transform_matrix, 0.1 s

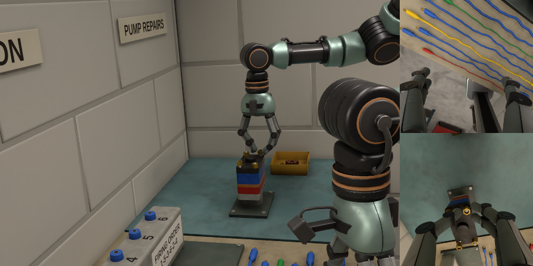R 447 -470 147, 0 0 -100, -81 58 0, 16, tips 0 -17 145, 12 16 146, -12 16 146. L 545 237 162, 0 0 -100, 0 -100 0, 126, tips 0 75 145, 12 -74 147, -12 -74 147. Base. Camera 789 687 521, -15 -95 -26, -98 18 -8
right matrix: -0.582 -0.813 0.001 0.447 -0.813 0.582 0.002 -0.470 -0.002 0.000 -1.000 0.147; gripper: 0.016; thumb: 0.000 -0.017 0.145; index: 0.012 0.016 0.146; middle: -0.012 0.016 0.146
left matrix: 1.000 0.000 -0.002 0.545 0.000 -1.000 0.002 0.237 -0.002 -0.002 -1.000 0.162; gripper: 0.126; thumb: 0.000 0.075 0.145; index: 0.012 -0.074 0.147; middle: -0.012 -0.074 0.147
base: 0.000 0.000 0.000

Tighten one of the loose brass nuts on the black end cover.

right matrix: -0.585 -0.811 0.003 0.448 -0.811 0.585 0.000 -0.470 -0.002 -0.002 -1.000 0.142; index: 0.012 0.016 0.147
left matrix: 1.000 0.000 -0.002 0.545 0.000 -1.000 0.003 0.237 -0.002 -0.003 -1.000 0.162
